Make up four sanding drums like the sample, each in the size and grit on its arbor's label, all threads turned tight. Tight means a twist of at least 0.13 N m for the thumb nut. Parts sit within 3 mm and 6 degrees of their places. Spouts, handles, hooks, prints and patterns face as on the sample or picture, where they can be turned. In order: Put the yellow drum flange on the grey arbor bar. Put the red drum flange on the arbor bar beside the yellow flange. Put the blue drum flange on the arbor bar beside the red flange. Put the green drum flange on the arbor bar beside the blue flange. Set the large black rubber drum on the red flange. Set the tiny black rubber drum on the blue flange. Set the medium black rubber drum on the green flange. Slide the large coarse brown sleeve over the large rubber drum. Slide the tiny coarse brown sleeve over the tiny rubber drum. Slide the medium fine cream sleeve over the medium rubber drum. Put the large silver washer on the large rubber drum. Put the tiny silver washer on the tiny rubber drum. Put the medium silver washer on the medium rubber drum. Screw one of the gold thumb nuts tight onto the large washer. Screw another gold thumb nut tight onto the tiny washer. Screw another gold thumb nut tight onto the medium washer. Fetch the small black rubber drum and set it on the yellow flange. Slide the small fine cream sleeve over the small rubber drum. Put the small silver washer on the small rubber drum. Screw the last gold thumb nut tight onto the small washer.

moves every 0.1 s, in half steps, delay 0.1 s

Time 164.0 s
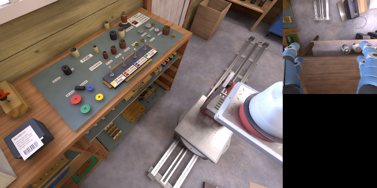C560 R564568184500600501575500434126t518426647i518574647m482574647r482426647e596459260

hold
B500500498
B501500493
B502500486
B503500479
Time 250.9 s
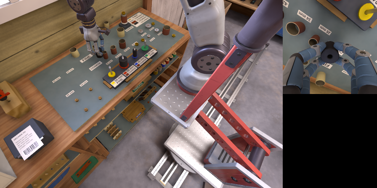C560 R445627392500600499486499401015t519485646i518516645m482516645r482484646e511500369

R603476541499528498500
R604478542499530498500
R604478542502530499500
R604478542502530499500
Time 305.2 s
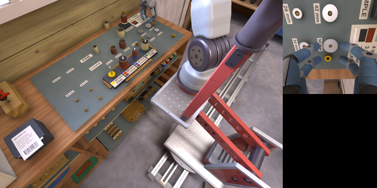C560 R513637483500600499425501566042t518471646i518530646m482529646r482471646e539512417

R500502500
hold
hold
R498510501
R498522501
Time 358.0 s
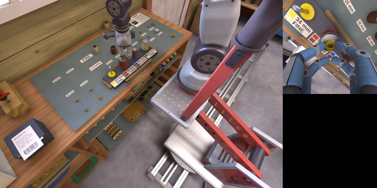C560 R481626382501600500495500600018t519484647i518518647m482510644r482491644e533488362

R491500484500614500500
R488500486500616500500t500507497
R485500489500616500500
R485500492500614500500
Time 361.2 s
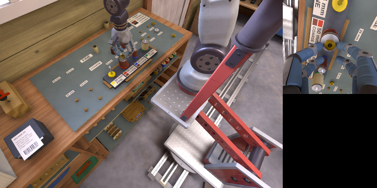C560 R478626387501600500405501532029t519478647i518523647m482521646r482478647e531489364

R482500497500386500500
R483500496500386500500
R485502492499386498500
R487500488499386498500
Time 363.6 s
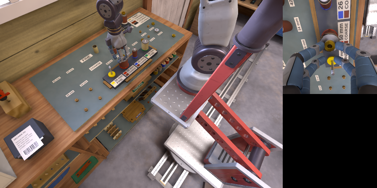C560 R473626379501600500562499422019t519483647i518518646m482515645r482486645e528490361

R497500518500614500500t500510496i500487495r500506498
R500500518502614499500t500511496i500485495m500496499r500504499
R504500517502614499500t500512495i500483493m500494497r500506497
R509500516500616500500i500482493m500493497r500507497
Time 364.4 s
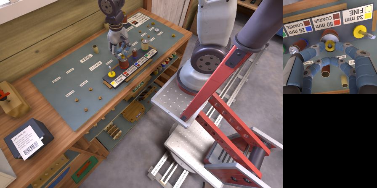C560 R474626386501600499416500446017t518484646i518518646m482506642r482494642e528490364

R518498503500614500500t500510496i500485495m500496499r500504499
R517500499500614500500m500497499r500503499
R516500494500614500500t500509496i500486495m500498499r500502499
R516498491500614500500t500508496i500487495
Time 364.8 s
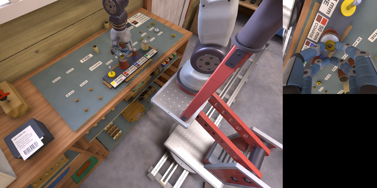C560 R478627386501600499404501526017t518484646i518518646m482507643r482494643e530489364

R514498488500616500500t500508497i500488496m500499500r500501500
R511500485500616500500
R507500484500614500500t500510496i500486494m500497498r500503498
R503498482500614500500i500486495
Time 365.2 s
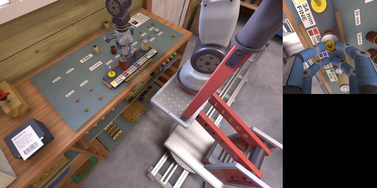C560 R481626384501600500456501590018t519484646i518517646m482507643r482493643e533488363

R500498482500614500500i500487495m500497498r500503498
R497500481500614500500t500511496i500486495m500497499r500503499
R494500484500614500500t500512495i499484494m500495498r500505498
R490498485500616500500
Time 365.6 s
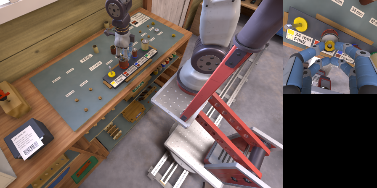C560 R481627380501600500536500593018t519484646i518517646m482507642r482494642e533488361

R487500488500616500500
R485500492500614500500i499485494
R483498496500614500500
R483500499500608500500
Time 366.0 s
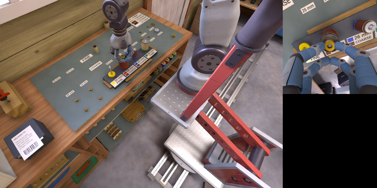C560 R478627378501600500594499535017t519484646i518517646m482507642r482494642e531488360

R489500499500568500500
R497498500500526500500t500511496m500496499r500504499
R500498500
hold
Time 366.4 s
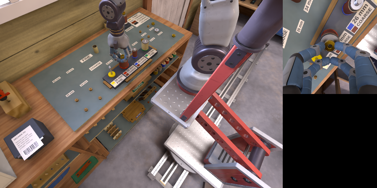C560 R476627378501600500599499485017t518484646i518517646m482507642r482494642e530489360

Rt500508497i499489496m500497499r500503499
R500500500500498500500t500503499i500496499m500499499r500501499
R500500500500496500500t500499500i500501500m500501500r500499500
R502498499500494500500
R502498499500490500500t500499500m500501500r500499500
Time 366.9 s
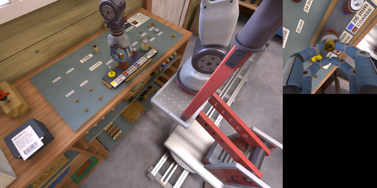C560 R476627378501600499599499486019t518483647i518518646m482507643r482493643e530489360

R503500500500482500500t500499500i500501500m500501500r500499500
R506502500500470500500t500497500i500503500m500503500r500497500
R510500499500438500500t500496500i500505500m500504500r500496500
R515500503500406500500i500503500m500505501r500495501
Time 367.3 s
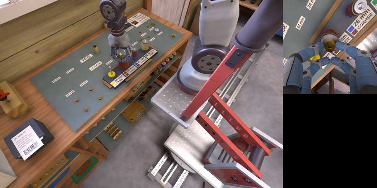C560 R477626378501600500600499500023t518481647i518520646m482509643r482492643e530489360

R516500507500390500500t500499500m500508502r500491502
R513500510500388500500i500499500m500509503r500491503
R512498511500386500500r500492502
R510500515500386500500m500505502r500495502
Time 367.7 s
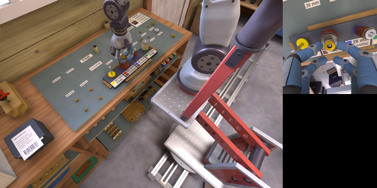C560 R480626379501600500574499567029t518478647i518523646m482517645r482484645e532488360

R509500516500386500500m500503501r500497501
R504500517500386500500
R500500518500386500500
R496500517499388498500r500499500
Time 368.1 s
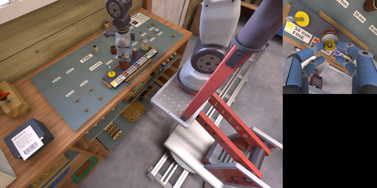C560 R481626382501600500500500600028t518478647i518522646m482521646r482479646e533488362

R493500516499388498500
R489500515500386500500
R486500512500386500500
R485500507500386500500
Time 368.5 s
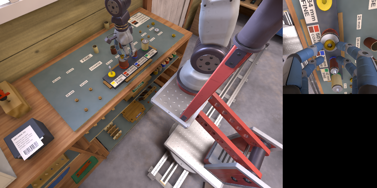C560 R480626386501600500426501568028t518478647i518522646m482522646r482478647e532489363

R483502504498386501500
R483500501498386501500
R483500499500388500500
R482500494500386500500
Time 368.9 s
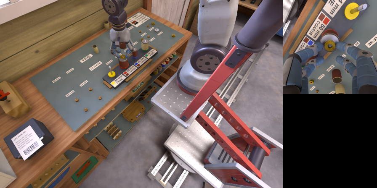C560 R476626387501600499400501491028t518478647i518522646m482522646r482478647e530490364

R484500490500386500500
R487500488500386500500
R491500487500388500500
R493500485500388500500
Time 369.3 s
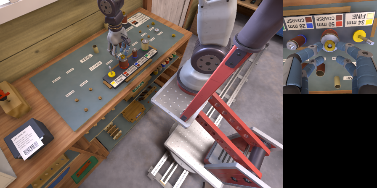C560 R473626385501600500440500420028t518478647i518522646m482522646r482478647e528490364

R496500483500386500500i500501500
R499500483500386500500
R503500482498386501500
R507500484498386501500
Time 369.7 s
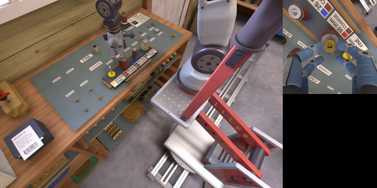C560 R472626381501600500518500402028t518478647i518522646m482522646r482478647e527490362

R511500485500388500500
R512500490500396500500
R508500494500432500500
hold
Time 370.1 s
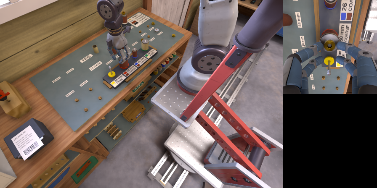C560 R474626378501600500583499445029t518478647i518523646m482522646r482478647e529489361

hold
hold
R500500500500506500500t500504500i500497500m500497500r500503500
R498500501500512500500t500506500i500494500m500493500r500507500
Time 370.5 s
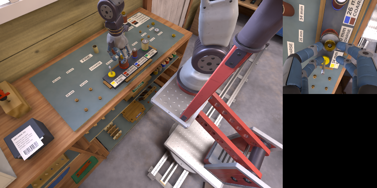C560 R474626378501600500589499454029t518478647i518523646m482522646r482478647e529489361

R498500501500512500500i500490500m500495500r500510500
R498500501500510500500i500496500m500495500r500505500
R498500501500512500500t500500499i500501500m500495500r500505500
R498500501500520500500t500508497i500491496m500492497r500507497
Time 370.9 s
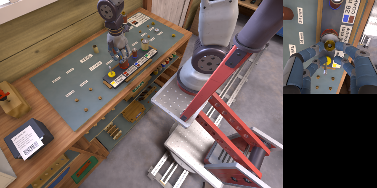C560 R474626378501600500585499447021t518482647i518519647m482516647r482486647e529489361

R494500505500554500500t500518492i500475488m500479489r500522489
R491500511500590500500t500528487i500463480m500469481r500532480
R492500515500610500500t500529485i500461478m500472482r500528481
R494498518500614500500r500526483
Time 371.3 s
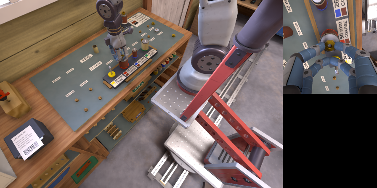C560 R473627380501600500552499414017t518484646i518517646m482506642r482496642e528490361

R497498518500614500500
R501500517500612500500
R504498517500612500500m500474484
R509498516499614498500
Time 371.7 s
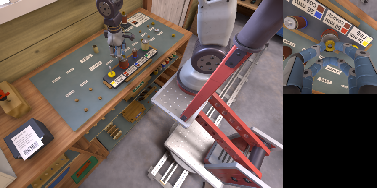C560 R472627384500600500472500404016t518485646i518517646m482505642r482496642e527490363

R512500514499614498500
R515498511502612499500
R515498508502612499500
R517500504500614500500
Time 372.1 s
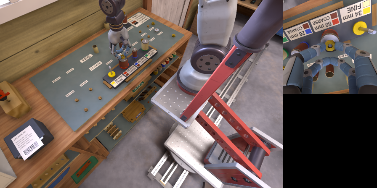C560 R475627386501600500410501456016t518485646i518517646m482505642r482496642e528490364

R517498501500614500500
R517498499500612500500
R516498494500612500500
R516498491500614500500
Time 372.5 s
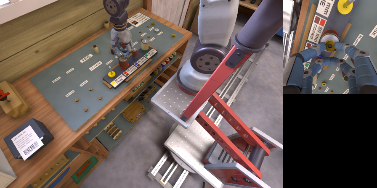C560 R478627386501600500407501536016t518485646i518517646m482505642r482496642e531489364

R514498488500614500500
R511498485499610498500
R507498486499590498500
R504498489500570500500t501526486i499462478m500475484r500525484
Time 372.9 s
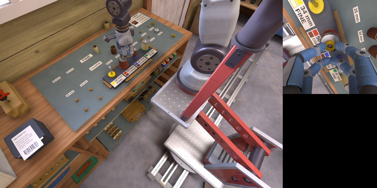C560 R481627384501600499461501592016t518485646i518517646m482505642r482496642e532488363

R502498490500560500500
R501498492500558500500
R501498492500556500500
R499498490500556500500
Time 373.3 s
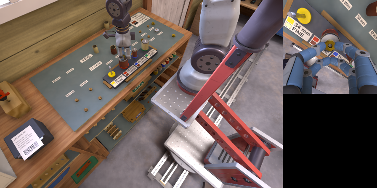C560 R481627382501600500505500600016t519485646i518517646m482505642r482496642e533488362

R498498491500556500500
R498498491500556500500
R496498493500558500500
R496498493500556500500
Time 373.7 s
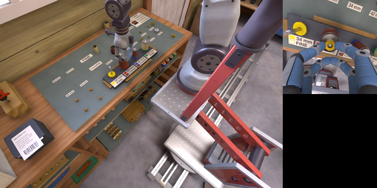C560 R481627380501600499545500589016t519485646i518517646m482505642r482496642e533488361

R495498494500548500500
R496498495500540500500
R496498495501536502500
R496498495501536502500
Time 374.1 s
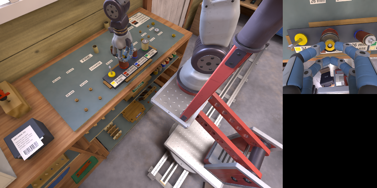C560 R480627379501600499572500569016t519485646i518517646m482505642r482496642e532488361

R496498498500536500500
R496498498500536500500
R496498498500536500500
R496498498500536500500
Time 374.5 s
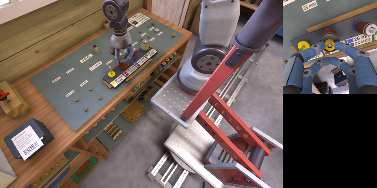C560 R479627378501600499588499548016t519485646i518517646m482505642r482496642e532488360

R496498498500536500500
R496498498500534500500
R496498498500534500500
R496498498502536499500
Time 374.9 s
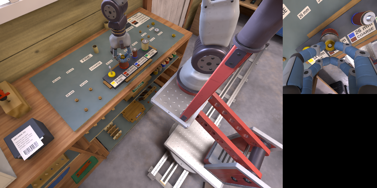C560 R478627378501600499597499524016t519485646i518517646m482505642r482496642e531489360

R494498500502536499500
R494498500501536502500
R496498501501536502500
R496498501500534500500
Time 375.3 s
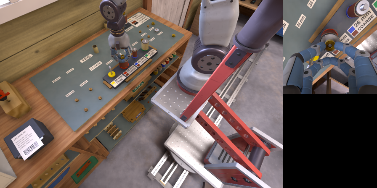C560 R476627377501600499600499497016t519485646i518517646m482505642r482496642e530489360

R497498500500522500500
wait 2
Rt500520490i500470485m500480489r500520488
Rt500507498i500489497m500493497r500507497
Rt500499500i500500501m500500501r500500501
Ri500501500m500501500r500499500
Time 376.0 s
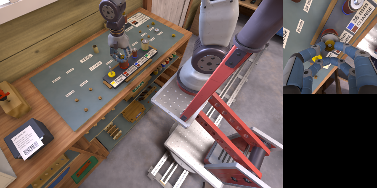C560 R476627378501600499599499485017t519484646i518517646m482506643r482495643e530489360

Rt500500499
Rt500500499i500500499m500500499r500500499
Rt500498499i500502499m500502499r500498499
Rt500495500i500505500m500508501r500492501
Rt500495500i500505500m500511502r500488502
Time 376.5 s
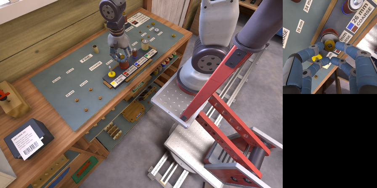C560 R476627378501600499599499485023t519481646i518519646m482508643r482492643e530489360

Rt500497500i500503500m500511503r500488503
Rt500500501i500500501
Ri500499500m500505502r500495502
Rt500501500
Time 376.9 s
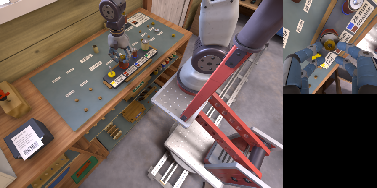C560 R476626378501600499599499485030t519477647i518523647m482520645r482480646e530489360

hold
hold
R508500501500452500500
R517500501500402500500
R518500503500382500500
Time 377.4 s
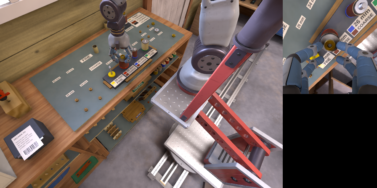C560 R477626378501600500600499508028t519478646i518522646m482522646r482478647e530489360

R516500507500382500500
R515500511500382500500
R513500515500380500500
R509500516500380500500
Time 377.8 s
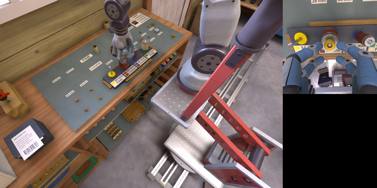C560 R480627379501600500559500581028t519478646i518522646m482522646r482478647e533488360

R506498519500380500500
R501500520500380500500
R497500518500380500500
R493500516500382500500
